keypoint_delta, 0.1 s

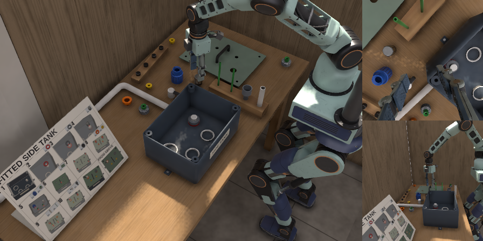R 54 1131 1171, 0 100 0, 40 0 -92, 59. Base. Camera 1324, -1 78 63, 100 1 0

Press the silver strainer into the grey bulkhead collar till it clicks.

R504514529489500495511500506 B500500500
